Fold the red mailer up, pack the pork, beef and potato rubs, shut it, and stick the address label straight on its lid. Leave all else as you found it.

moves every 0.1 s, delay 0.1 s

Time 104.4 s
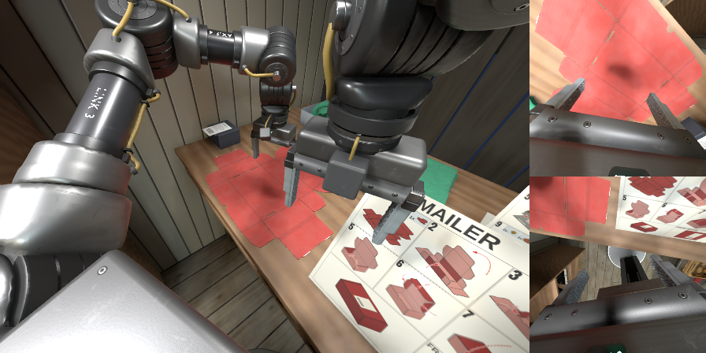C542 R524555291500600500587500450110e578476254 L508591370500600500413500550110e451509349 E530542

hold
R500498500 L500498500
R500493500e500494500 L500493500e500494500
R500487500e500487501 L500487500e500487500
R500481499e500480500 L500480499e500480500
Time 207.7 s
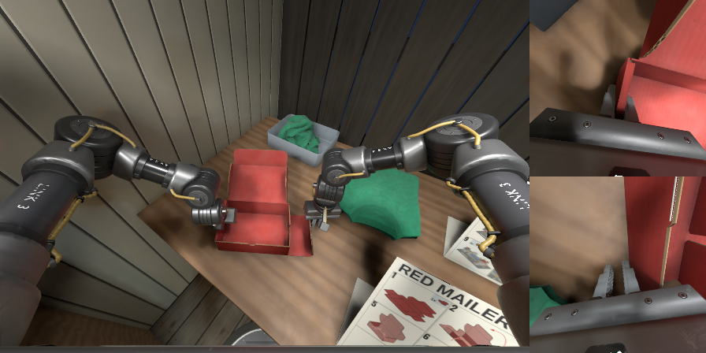C548 R548664340501600500400501497018e595559326 L465660346502590544600500495009e413561327 E500548

R492497502515500502500
R490493502519501503500
R489490501519502505500e508498497
R486487501516504509500
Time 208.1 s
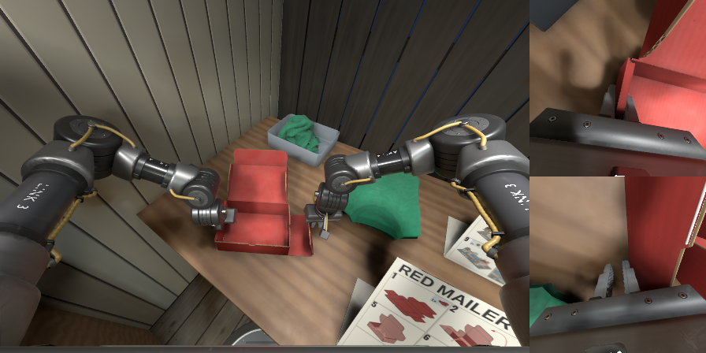C548 R548662340500598519400500499017e598558325 L465660346502589545600500495009e413561327 E500548

R483484501513505513500
R478482501509503517500
R474481501505501519500
R470483501503499520500
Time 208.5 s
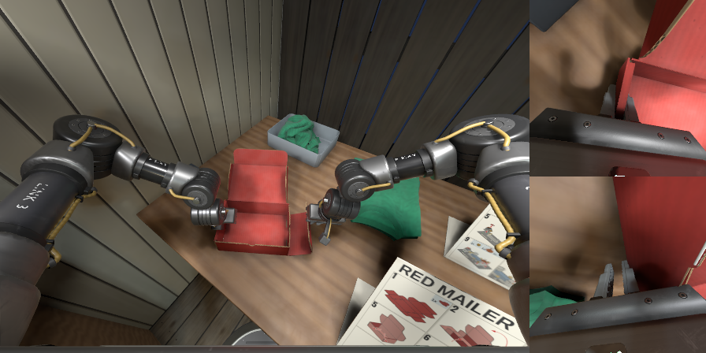C548 R544656340487594530401485507017e606557321 L464660345502590544600500495009e413561327 E500548

R469486501502498519500
R472487501502498515500
R478487500502498510500
R487491500
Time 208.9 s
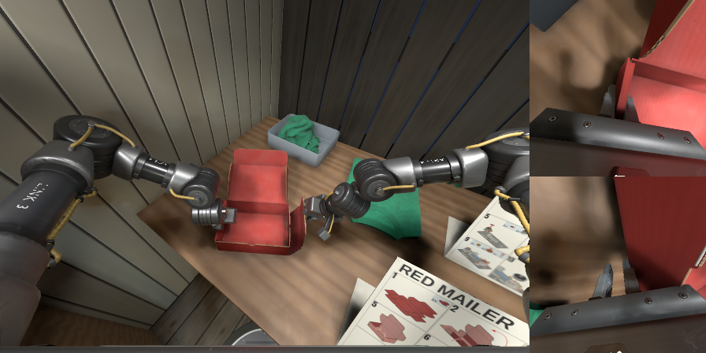C548 R534648340463587532409459507020e617560315 L465660345502590544600500494009e413561327 E500548

R494495501
hold
hold
R499499501500500500530
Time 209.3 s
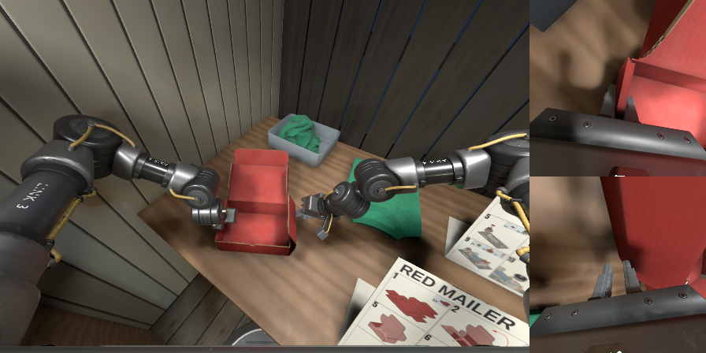C548 R532646340460586533410457505020e617560315 L465660346503590544600500494009e413561327 E500548

R497494501
R492488502
R481490503e483491511
R472497503e472495516
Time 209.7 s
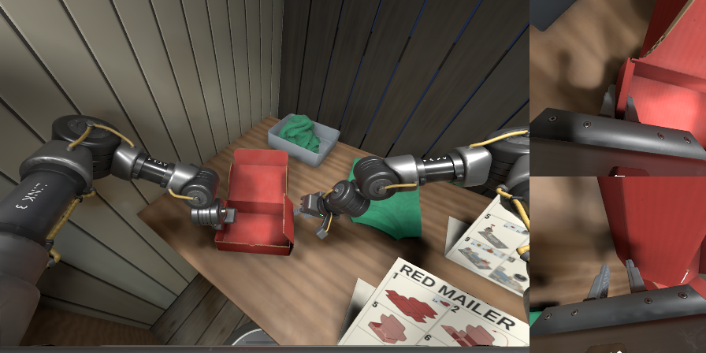C548 R530643341460586533410457505044e614557318 L465660346502590544600500494009e413561327 E500548

R469506505499500496500e460497521
R473511506499500492500
R483513505501500488500
R493513503503501484500
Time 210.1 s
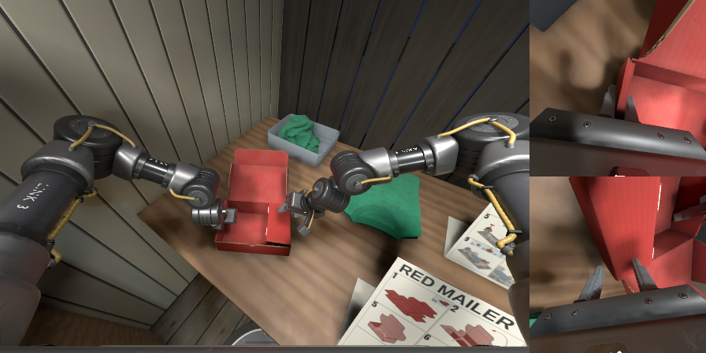C548 R520645342465588532408461505050e601556324 L465660346502590544600500494009e414561327 E500548

R498513502505502482500 L499511503
R499514503506502482500
R500516504506501482500
R501517505506501483500
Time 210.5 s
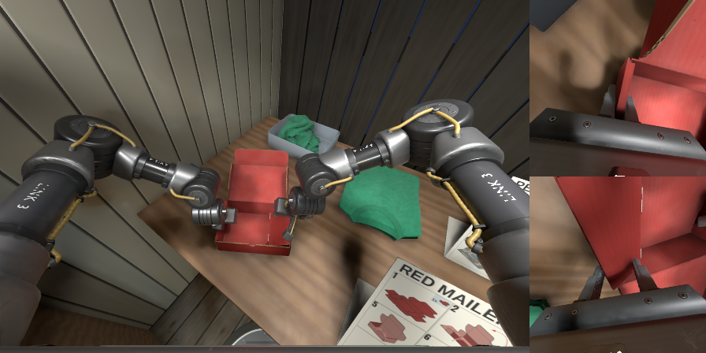C548 R518649342486591539402483505050e579554330 L465660346502590544600500494009e414561327 E500548

R502516504505501488500
R501514503505500494500
R501509503
hold
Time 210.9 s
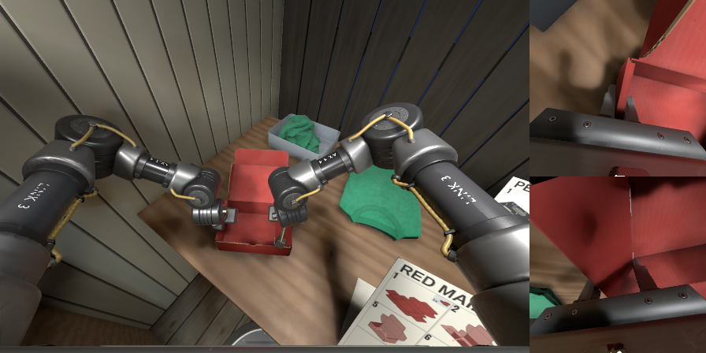C548 R518655343502589546400499505050e563557330 L466660346502590544600500494009e414561327 E500548

hold
hold
R506501501501500499460
R511502501502500499460
R511504501501500500460
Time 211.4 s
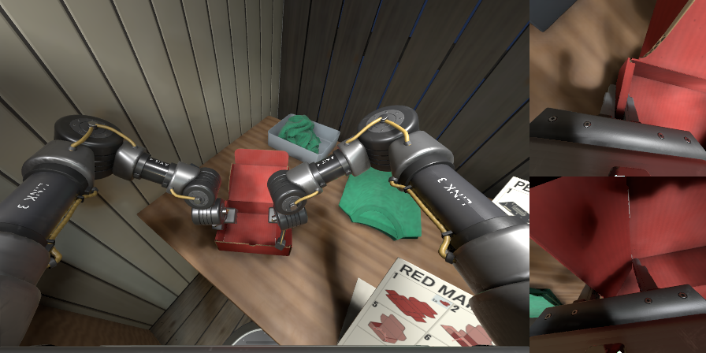C548 R519656343502588547400500505051e563558330 L465660346502590544600500494009e414561327 E500548

R508505501500500500460e505500500
R506505502500500499466
R504505502
R500505502499500500500
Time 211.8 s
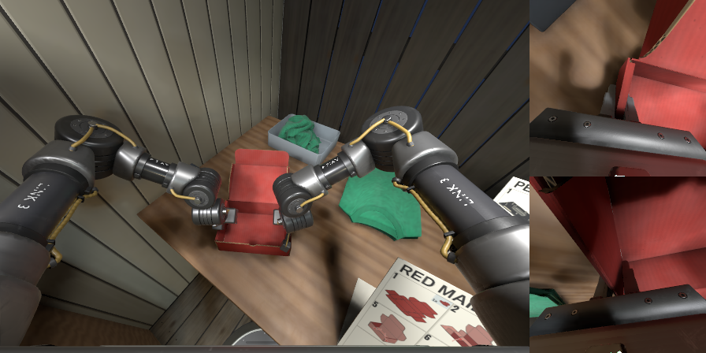C548 R522657343502587549400500505012e565559330 L465660346502590544600500494009e414561327 E500548

hold
hold
hold
hold
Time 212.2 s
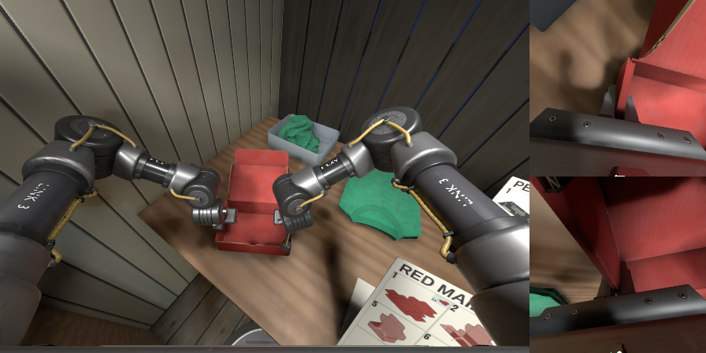C548 R523657344503587549400500506009e564559331 L465660346502590544600500494009e414561328 E500548

hold
R499505502499498497509
R500507502498498494500
R501509502498498491500
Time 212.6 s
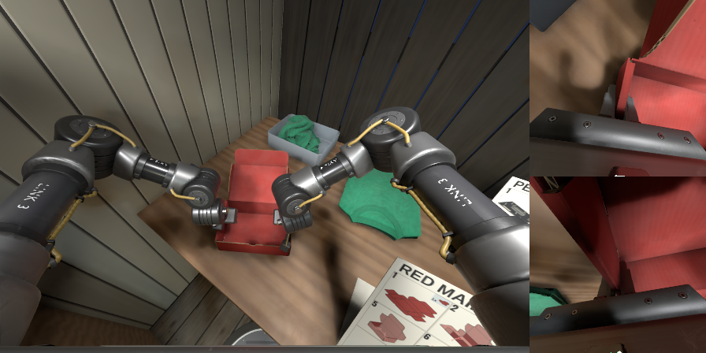C548 R523657344504587549400501507009e564559331 L465660346502590544600500494009e414561328 E500548

R502512502498499489509
R501514502499500493509
R501517502500501496509
R500519502500501497509
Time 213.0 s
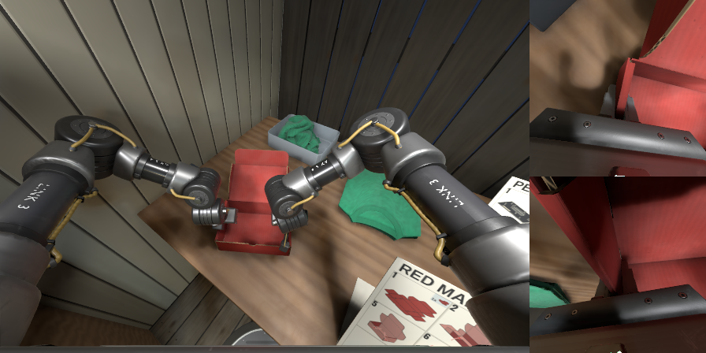C547 R523658344510587547401510504014e559559331 L465660346502590544600500494009e414561328 E500548

R500520502
R500519503503500498509
R500520504
R500519505
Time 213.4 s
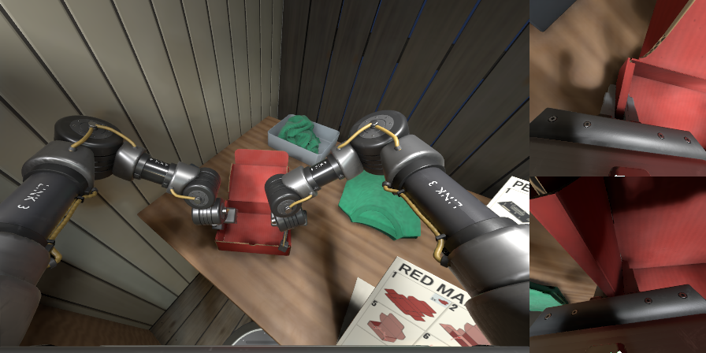C547 R523661343512590543401511504016e560561331 L465660346502590544600500494009e413561328 E500548

R499502503500500500500 L499502503500500500500
hold
hold
hold
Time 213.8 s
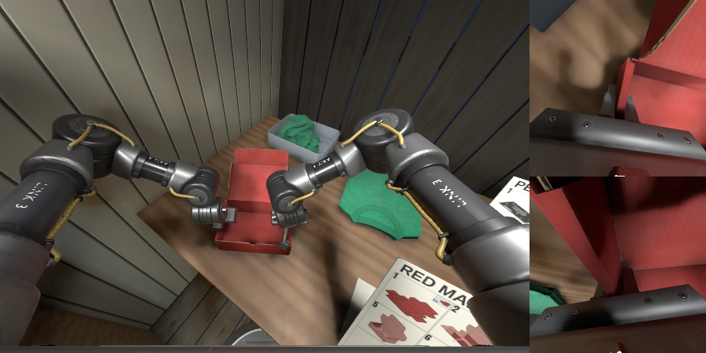C548 R523660342511591540401510504016e561559329 L465660345503590543600500494009e413560326 E500548

hold
R498500502506500505514 L499500502505499500521
R496497503510501510500 L499499502507498500500
R498497502509501508500 L499498503507498500500
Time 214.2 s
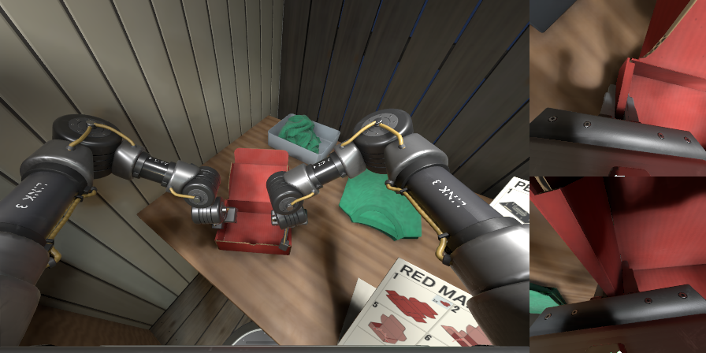C548 R523660342509590542400508504016e562560330 L466659346503590544600500494009e414561327 E500548

R499499502506500503500 L499499502
L499500501502500500500
hold
R500501500 L499501500
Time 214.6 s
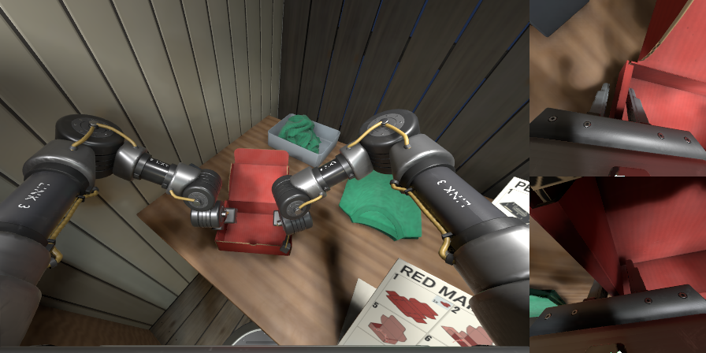C548 R523658343503587549400501506030e564560330 L465658346502587549600500495030e415561327 E500548

hold
hold
R500474500500500500540 L499480500501500500520
R500447500500500500540e494447502 L499459500
R503434500501501500540e494429498 L499450499500499499500
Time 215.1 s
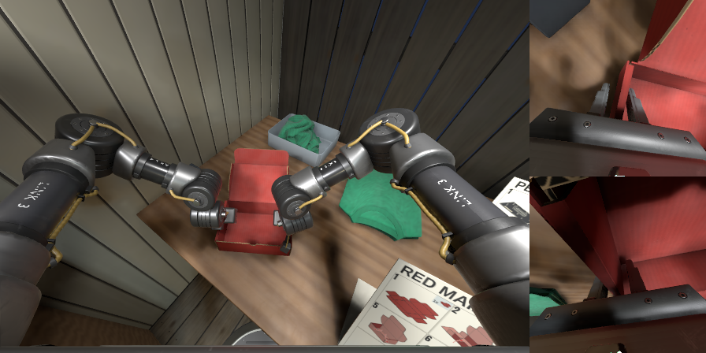C548 R523655342503587549400501506030e564557329 L465656346502587549600500495030e415559327 E500548

R509437499500504501540e502434494 L496453496498497499500
R523448502499516504540e513442491 L491462494495489498500
R537460505498528507539e525451490 L488470493491482496500
R546469506497533509500e534464488 L485478491489478495500
